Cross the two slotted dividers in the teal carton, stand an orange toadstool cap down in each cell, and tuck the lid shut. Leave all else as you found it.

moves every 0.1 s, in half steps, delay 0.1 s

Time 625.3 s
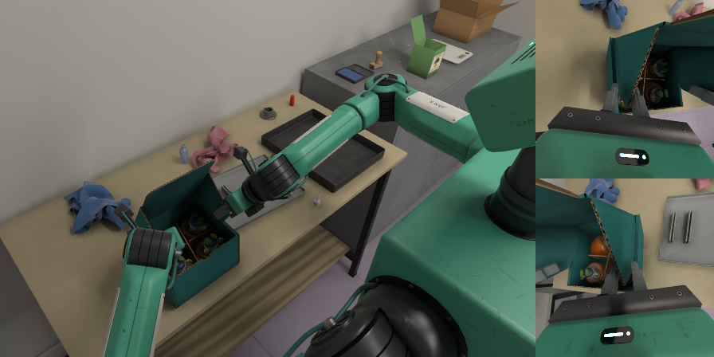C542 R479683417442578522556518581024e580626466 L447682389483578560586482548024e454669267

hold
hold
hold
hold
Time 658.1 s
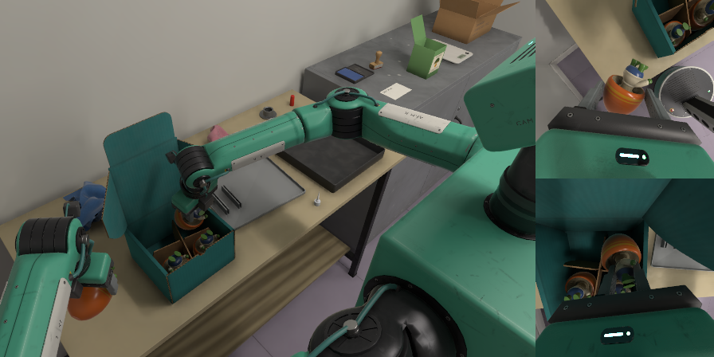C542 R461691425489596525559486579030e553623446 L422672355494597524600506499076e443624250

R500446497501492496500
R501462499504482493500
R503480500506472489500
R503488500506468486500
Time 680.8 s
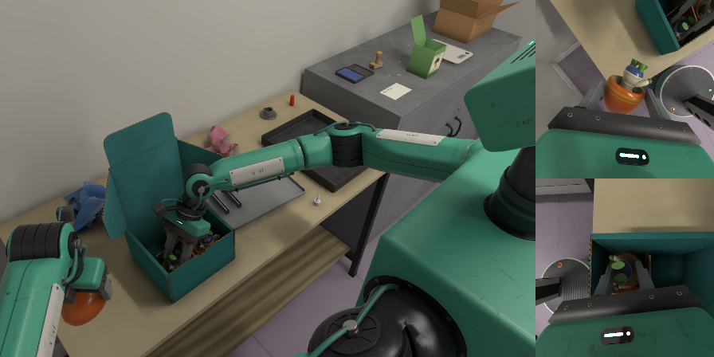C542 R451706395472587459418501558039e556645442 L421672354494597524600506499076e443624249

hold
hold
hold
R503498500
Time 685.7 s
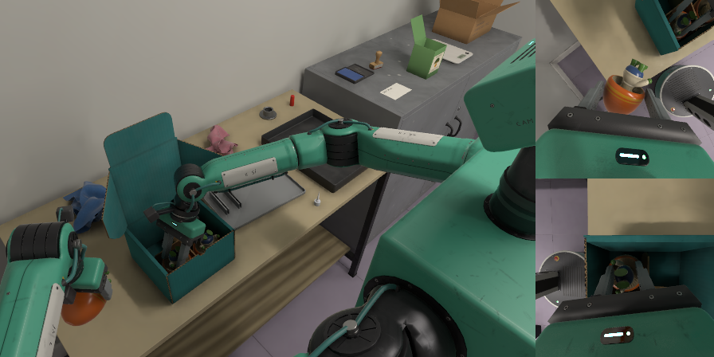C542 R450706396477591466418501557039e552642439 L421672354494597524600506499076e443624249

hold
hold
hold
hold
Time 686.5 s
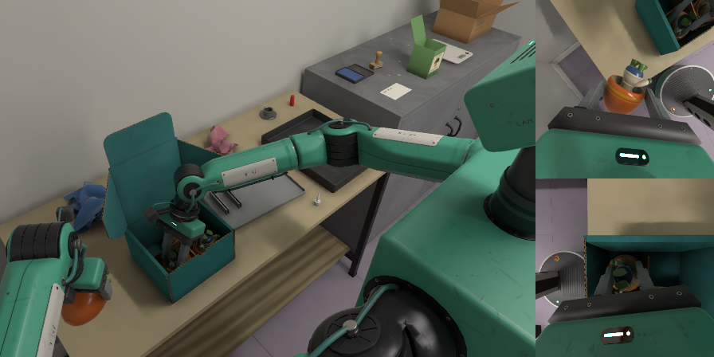C542 R450706396477591466418501557039e552642439 L421672354494597524600506499076e443624249

hold
hold
hold
hold
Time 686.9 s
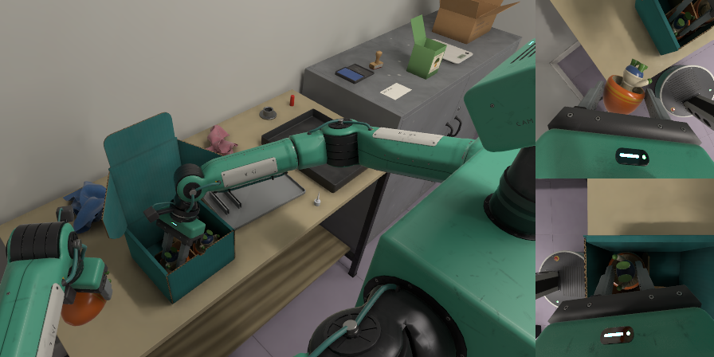C542 R450706396477591466418501557039e552642439 L421672354494597524600506499076e443624249

hold
R503498500499500501492
hold
R504498499500500500492
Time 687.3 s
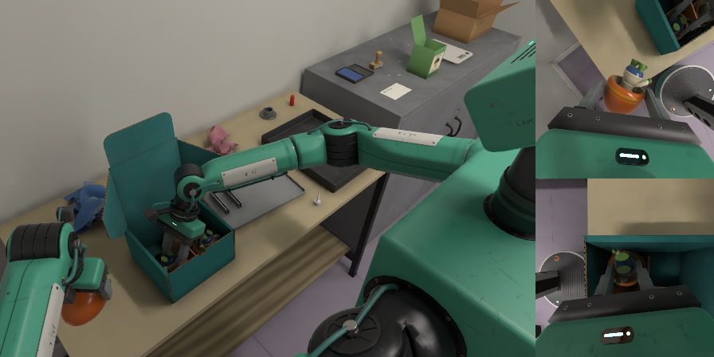C542 R450706396477591465418501557031e552642440 L421672354494597524600506499076e443624249

hold
R503496500500500500492
hold
hold
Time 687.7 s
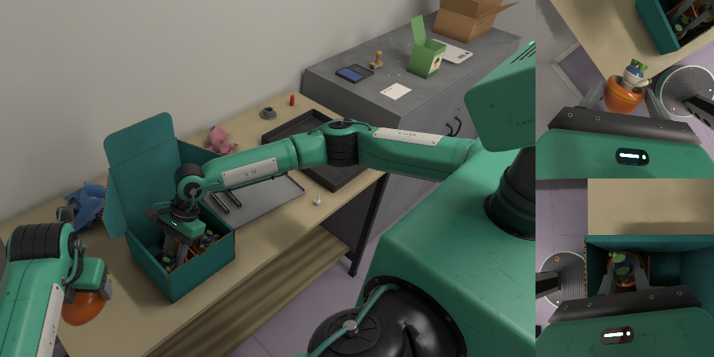C542 R450706396477591465418501557030e552642439 L421672354494597524600506499076e443624249

R503494500500504503500
R506492500499506504500
R507494501496508504500
R506496503494512506500
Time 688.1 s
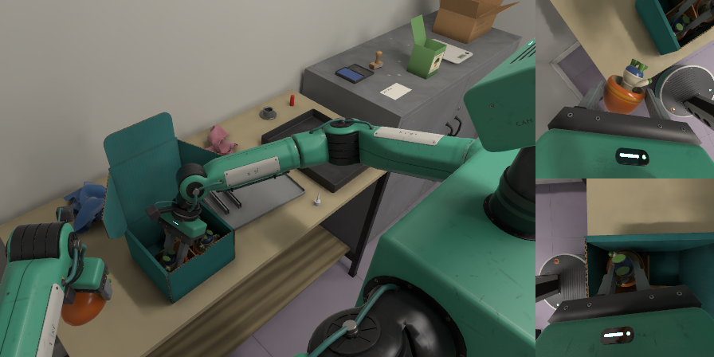C542 R450706396474590465421500561030e554642441 L421672354494597524600506499076e443624249

R506498503494514506500
R507498504494512506500
R506496503493512507500
R504496504493512507500
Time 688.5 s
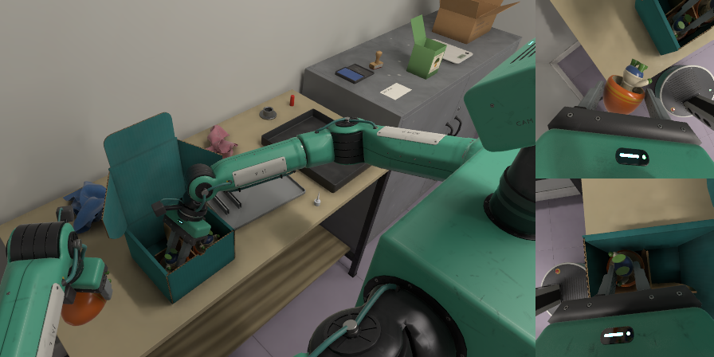C542 R451706397466587464427500568030e558644445 L421672354494597524600506499076e443624249

R504496504493512504500
R506498506492512503500
R507498504490512504500
R506498506490512504500
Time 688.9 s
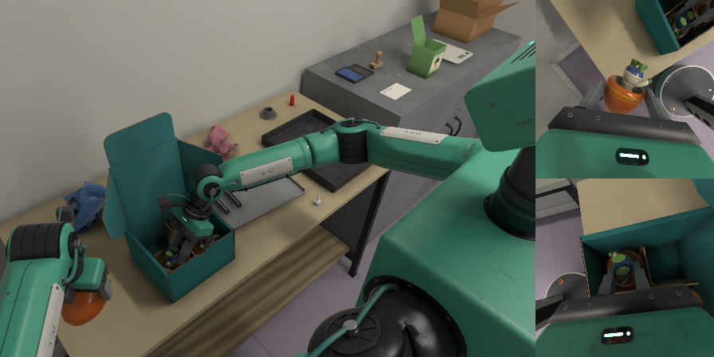C542 R451706398460584462434502575030e562646447 L421672354494597524600506499076e443624249

R504498507492510503500
R503498506490510501500
R504500504489508500500
R504500504490506501500
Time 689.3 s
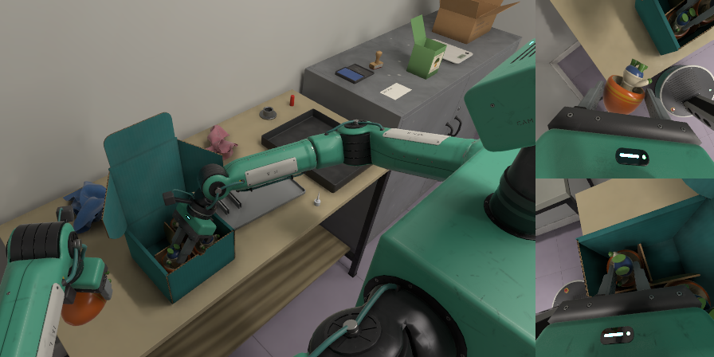C542 R452706399457580459439508579030e565649448 L421672354494597524600506499076e443624249

R504500504493504501500
R504502501
hold
hold
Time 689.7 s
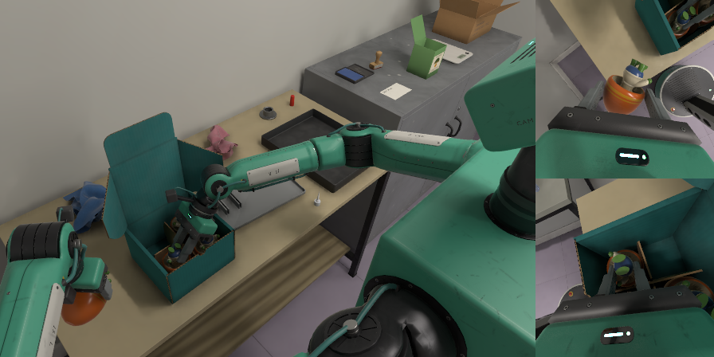C542 R452707400455579457441510580030e566650448 L421672354494597524600506499076e443624249

hold
R503498500
R501498501500500500510
hold
hold
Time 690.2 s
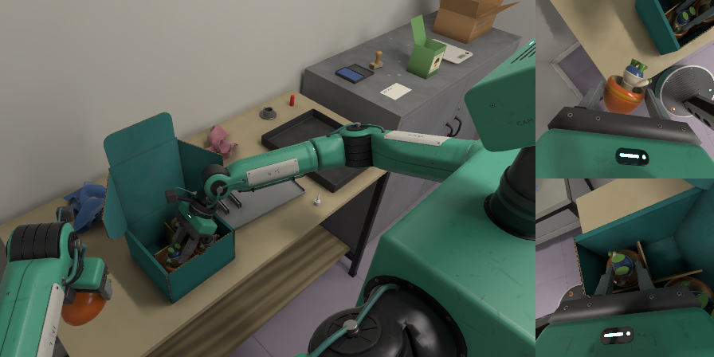C542 R452707400456579457441510580040e566650448 L421672354494597524600506499076e443624249

hold
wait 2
R504496499501500499500
R506496497
R506496497501500499500
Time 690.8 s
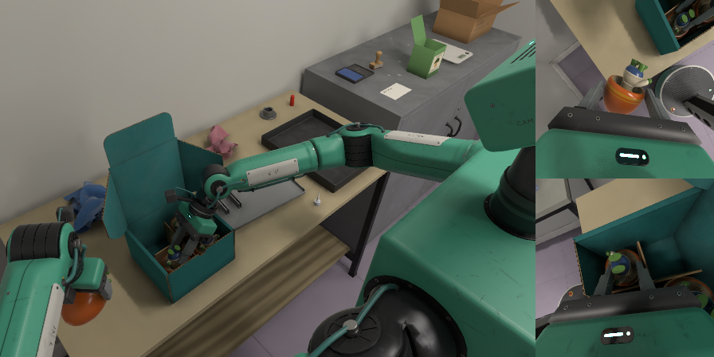C542 R452706400456579458441510580040e565650448 L421672354494597524600506499076e443624249

R506498497503500497500
hold
R506496497501500499500
R506496497503500497500
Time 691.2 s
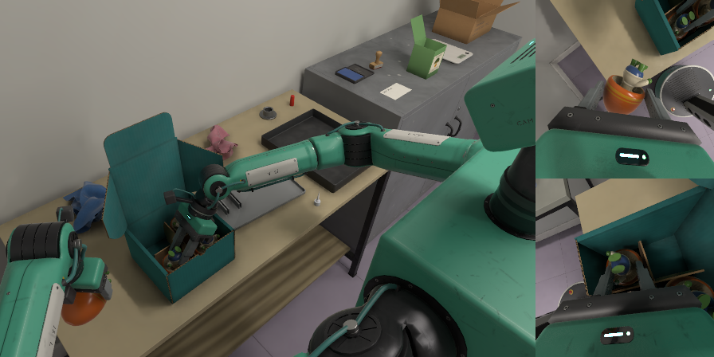C542 R452706399457581459441510580040e565649448 L421672354494597524600506499076e443624249

R506496497
R506496497501498499500
R506496497501498499500
R504496496503500497500
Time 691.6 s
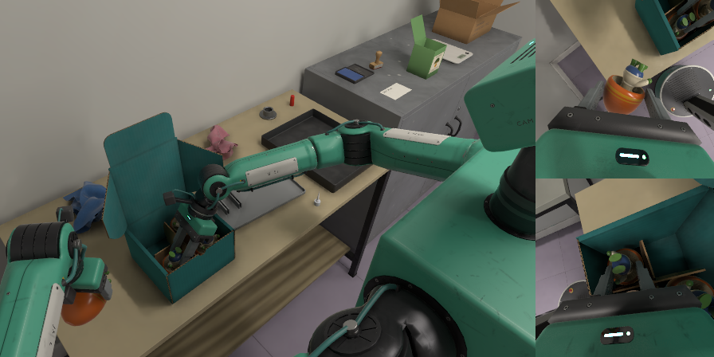C542 R453706399459582460440509580040e564648448 L421672354494597524600506499076e443624249

R504496496
hold
hold
hold
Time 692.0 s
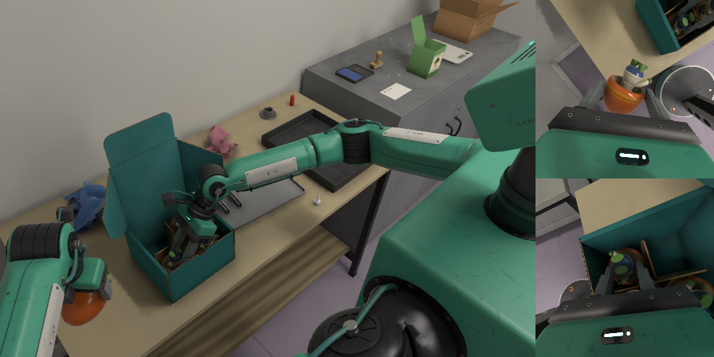C542 R453706398460583461441509580040e564647448 L421672354494597524600506499076e443624249

R506494500 L524490507504512490500
R507488501 L544484516510522482500
R508480503 L551480517510526479500
R510476504 L552480519510526479500e494498511
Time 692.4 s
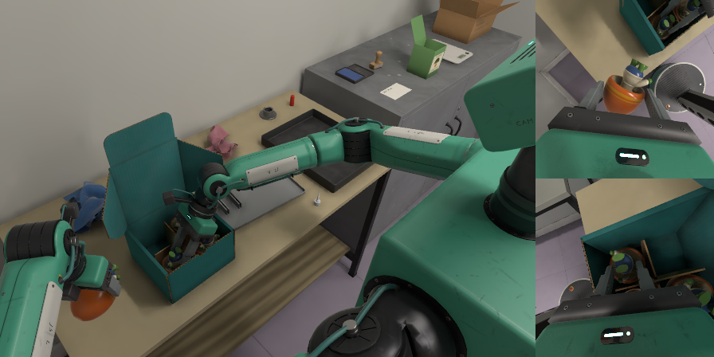C542 R454704399460583461441509580040e564646449 L428670356508596528599496486076e443624249

R511468506 L552480519510526479500
R513456507 L551480517510528479500
R513438507 L552480516510528479500
R514422506500498500503 L552480516510526479500
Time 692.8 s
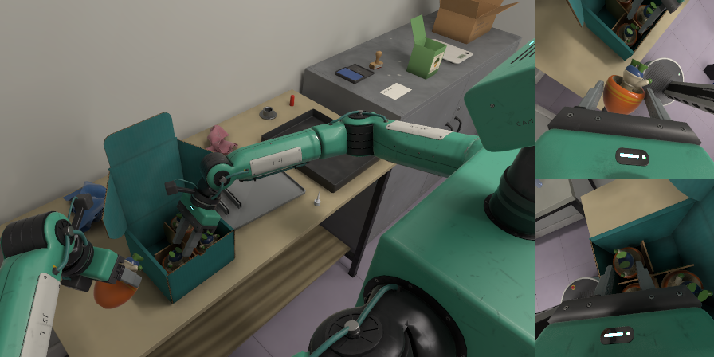C542 R456694400460583461441509580040e566642453 L439666360530590531592482465076e442625252

R531416494499496507500 L551480517510526479500
R551416483499494516500 L549480516509526477500
R564416479498492521500 L552480516509526477500
R568414475498492524504 L554480514510526479500
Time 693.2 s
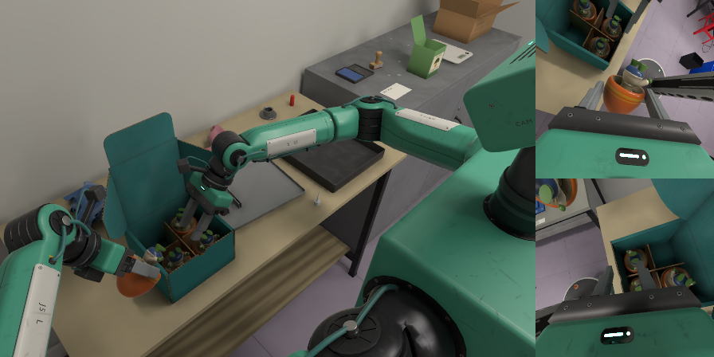C542 R465676398453578459437503577043e575635461 L449662363550581529579470446076e440628256

R568416472498490524500 L551480514510526479500
R567418471497490523500 L549478513511526477500
R564414468496490524500 L548478514511526477500
R561412465497490525504e545482523 L549480513509526477500
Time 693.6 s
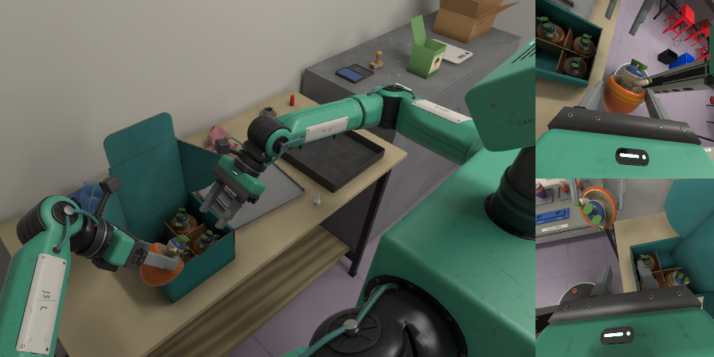C542 R479658391443568454432493573047e587632468 L460658366568569523561464430076e439632262

R554410458497490525500e534482517 L549480513509526477500
R548410452497490525500e517480509 L549478513510528479500
R538408445497490523500 L548478512510528479500
R527416445498492521500 L548480512510526479500
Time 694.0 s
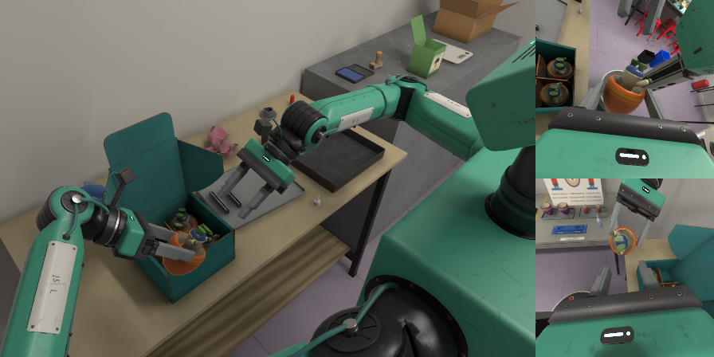C542 R489638382435556449430481569051e592627471 L470653369582555512538460417076e438637271

R514446463497494514500 L548480512510526479500
R506480486499498504503 L544480510509524480500
L528486509504514487500
hold
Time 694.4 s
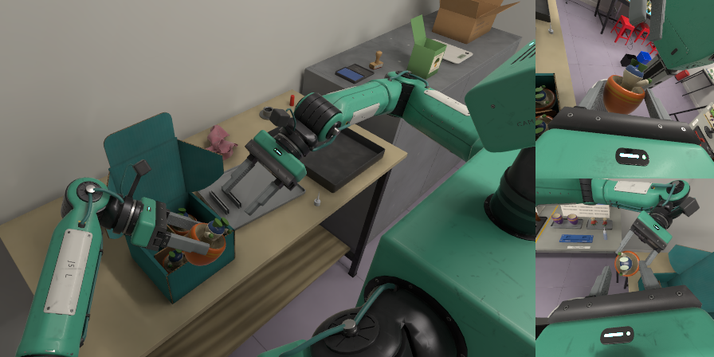C542 R490632377433552447430477567054e590625470 L478650371590543500519461410076e437642279

hold
hold
hold
hold
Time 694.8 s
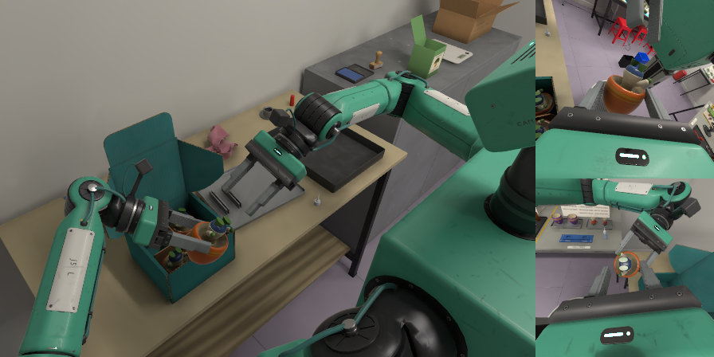C542 R490632377433552447430477567054e590626470 L478650371590543500519461410076e437642279

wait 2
R494512491499500504496
R486524483499502507493
R482528482497504506500
R483524483497504506500
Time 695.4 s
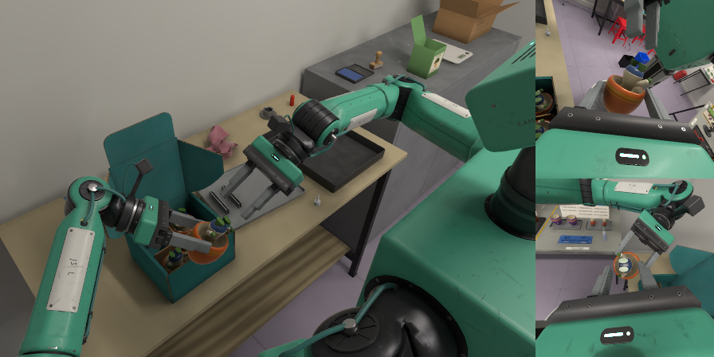C542 R488635375431549447431476568047e588631469 L478650371590543500519461410076e437642279

R486520489
R487518490
R487518490
R487518490
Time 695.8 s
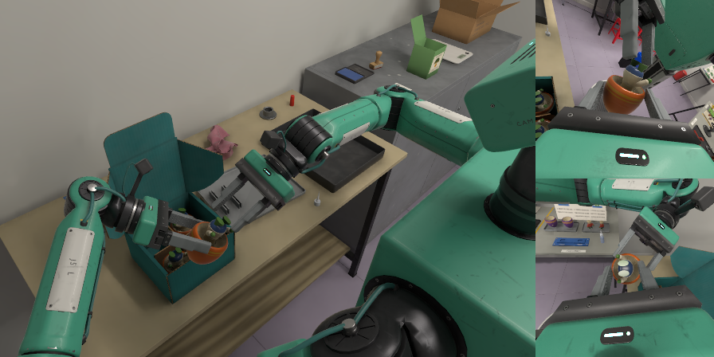C542 R484640372429548448432475569047e585635466 L478650371590543500519461410076e437642279

R487518490
R487516490
R494510494
hold
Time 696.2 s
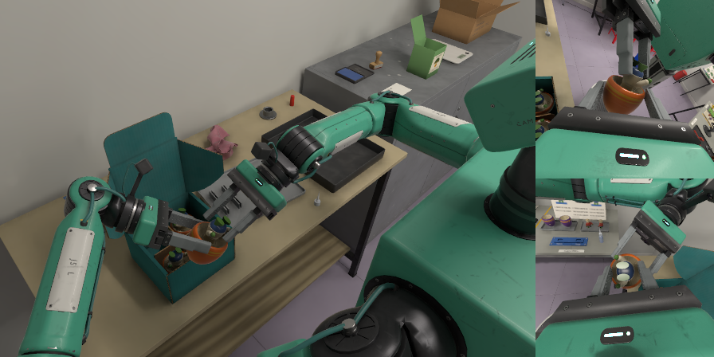C542 R480644370429548448432475569047e582638464 L478650371590543500519461410076e437642279

hold
R503496500500500500473
R503498500
hold
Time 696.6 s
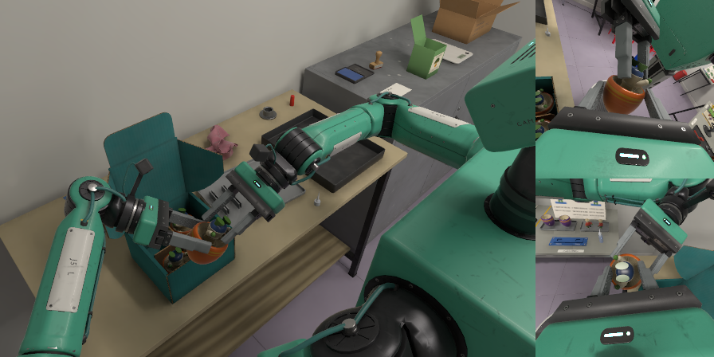C542 R480644370429548448432475569031e582638464 L478650371590543500519461410076e437642279

hold
hold
R504498499
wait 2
L503496500500500500516
hold
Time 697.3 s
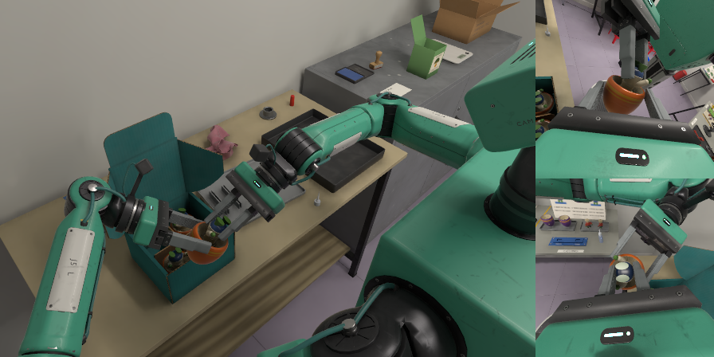C542 R480644370429548448432475569030e582638464 L478650371590543500519461410077e437642279

hold
hold
L492494500
L470484498
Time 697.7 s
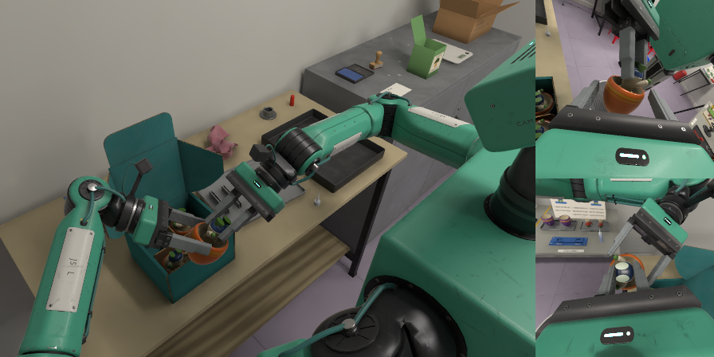C542 R480644370429548448432475569030e582638464 L477649371590543500519461410092e437642279

L456474498
L453472498
L453474498e493480513
L453474498e493482516
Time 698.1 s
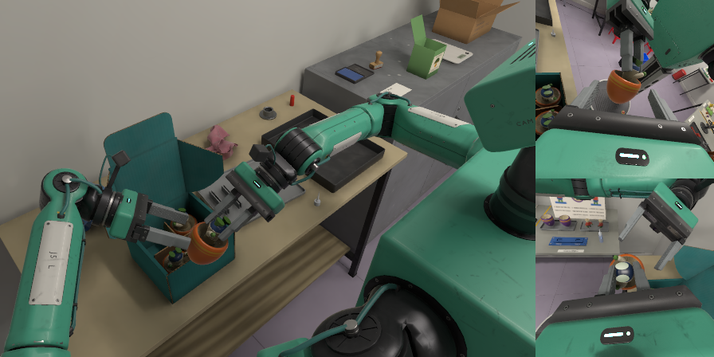C542 R480644370429548448432475569030e582638464 L466644371590543500519461410092e436639281

L465480498
L486490500
L500496500
hold
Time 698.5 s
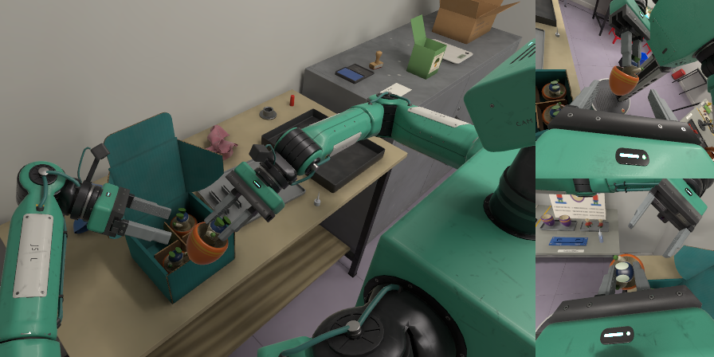C542 R480644370429548448432475569030e582638464 L461642371590543500519461410092e436638282

hold
R480510520499512493500 L484502501499486507495
R457522539499524484500e483498491 L466506503496474516490
R450528544497530480500e476492490 L456506501493468518500
R452526545499530482500e475494489 L458508503493468518495
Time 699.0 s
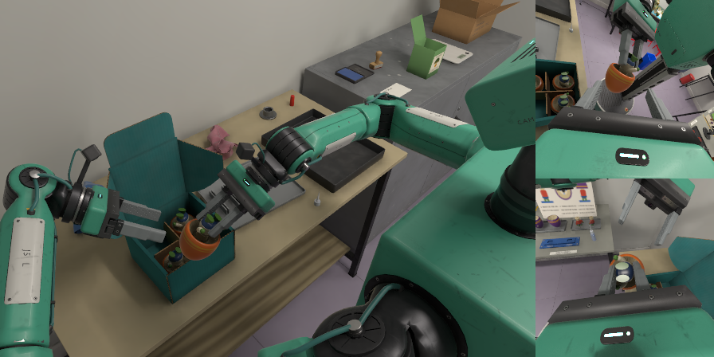C542 R473649377427554457441482579030e579637463 L455643372585551513536461415082e436634277

R453526546499530482500 L459508501493468518500
R455524548499530482500 L459506501493466518494
R456526546499530482500 L458506503493466518500
R455526545499530482500 L458506503493468518495
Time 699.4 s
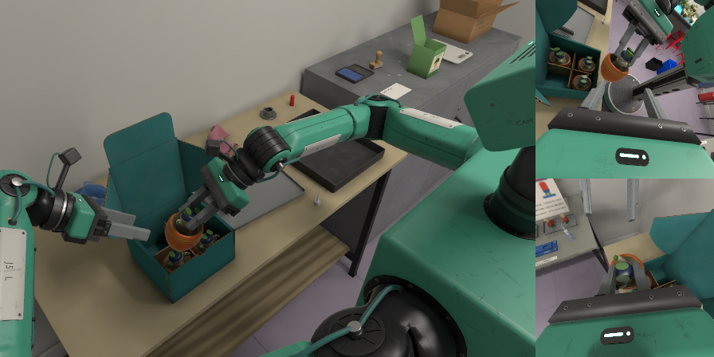C542 R462655387428564473458491590030e573637459 L445645372572563529561463430071e436631270

R455526545499530482500 L456506501493468518500
R455526545499530482500 L456506501493468518495
R455526545499530482500 L456506498493468518500
R456524544499530484500 L456506498493468518495
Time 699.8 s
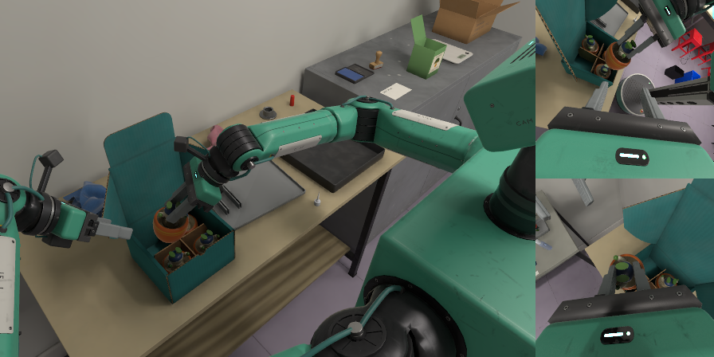C542 R451662397434574487478497598030e565635454 L434647373554574541580470449061e437627265

R457524545499530484500 L455506500493468518500
R457526545499530482500 L455506500494468517495
R457526545499530482500 L455506497493468518500
R460522539500528483500 L455504497493466518494
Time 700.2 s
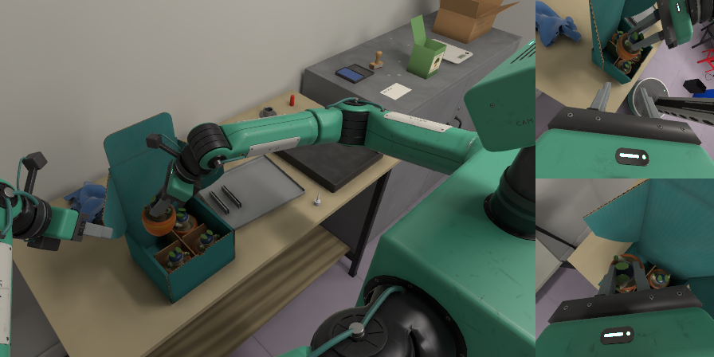C542 R440668407444583500500500600030e556633447 L424649372532582547594479471051e438625261

R479512524499516490500 L455504497493466518500
L456504496493468518495
L458504497493468518500
L459502496494470517500
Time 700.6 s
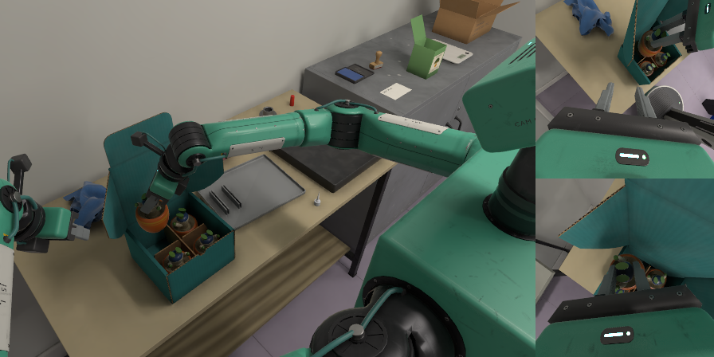C542 R437670410448585504508500600030e552632444 L413651372509587548600492496040e438623259

L475502497496482510500
L493500499499494504500
R501498499
hold
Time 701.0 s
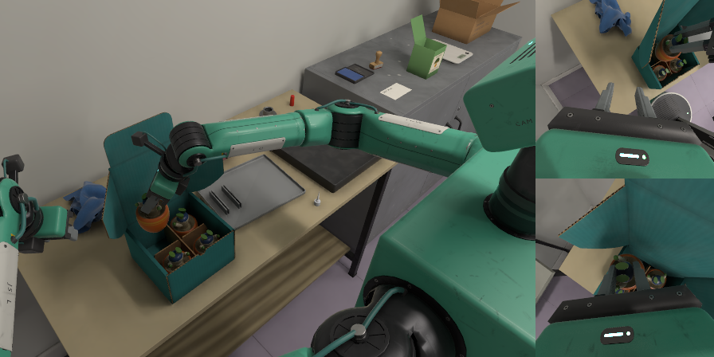C542 R437670410448585504507500600030e552632444 L409651372501588547600496505040e438623259

hold
L503496500
R499502507500502500500
R487514521501502499500
R484526524501502499500
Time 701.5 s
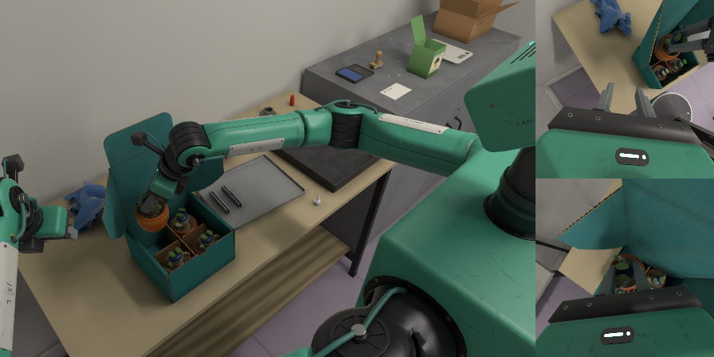C542 R436671412448585505508500600030e552632443 L409651372501588547600497505040e438623259

R489536517
R496542507
R500544503
R504544501
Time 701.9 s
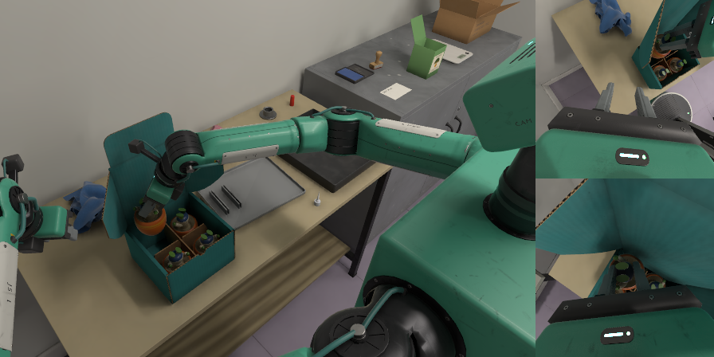C542 R434681414448586505509499600030e551636441 L409651372501588547600497505040e438623259

R504546499
R503548500
R503550500
R504544501
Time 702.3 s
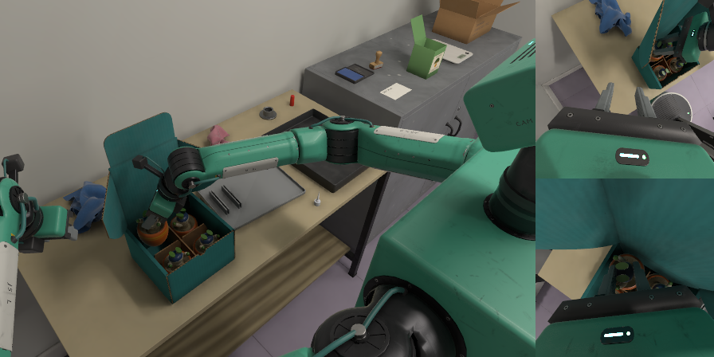C542 R434692414448585505509500600030e552642439 L409651372501588547600497505040e438623259

R504540499
R503532500
R503528500
R504520499
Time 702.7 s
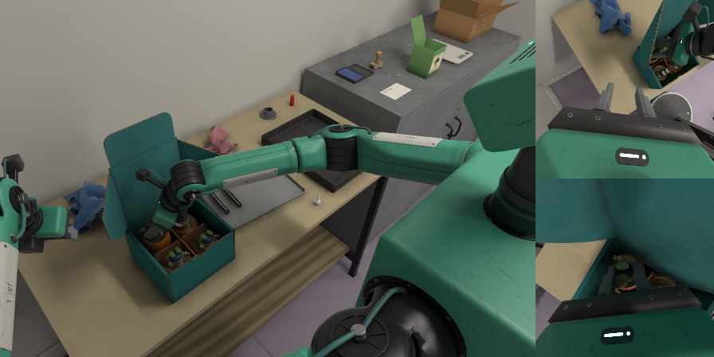C542 R434700414448585505509500600030e552645438 L409651372501588547600497505040e438623259

hold
hold
hold
hold
R504504501
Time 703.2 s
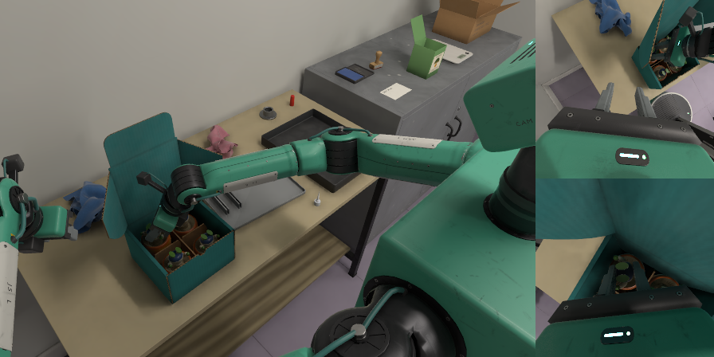C542 R434701414448585505509500600030e552646437 L409651372501588547600497505040e438623259

R504512501
R504512501
R503508500
R503506500
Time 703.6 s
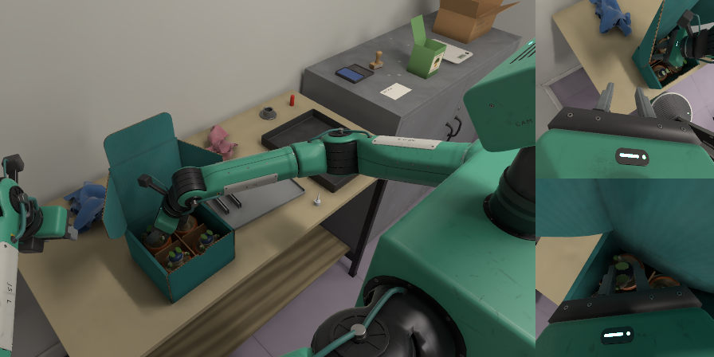C542 R434704415448585505509500600030e552647437 L409651372501588547600497505040e438623259

R504504499
hold
hold
R503498500
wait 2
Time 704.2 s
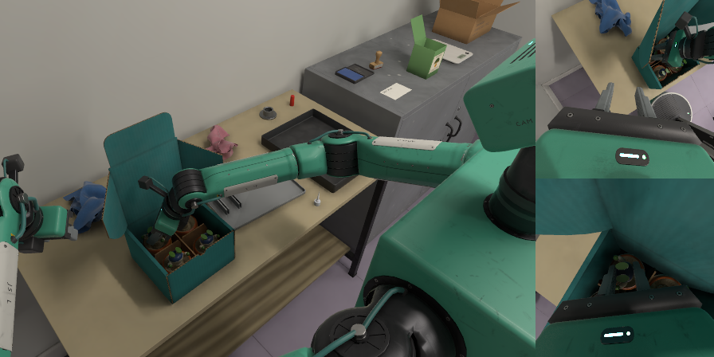C542 R434705415448585505509500600030e552648437 L409651372501588547600497505040e438623259

R503500500
R503502500
hold
hold
R503500500
R503498500500500500510
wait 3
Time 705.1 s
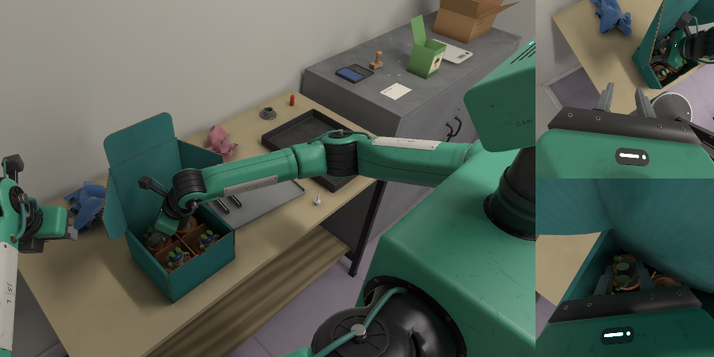C542 R434705415448585505509500600040e552648437 L409651372501588547600496505040e438623259

hold
hold
hold
hold
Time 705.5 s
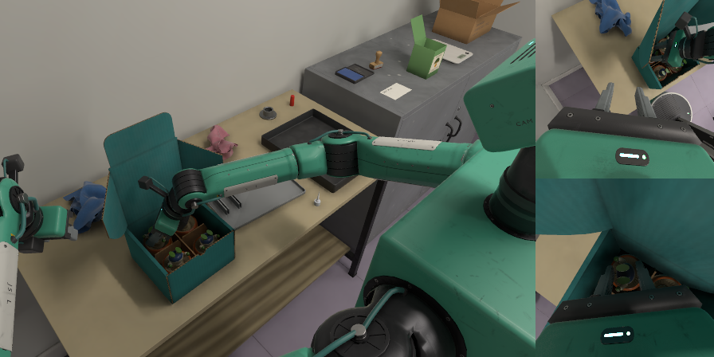C542 R434705415448585505509500600040e552648437 L409651372501588547600497505040e438623259

hold
hold
hold
hold
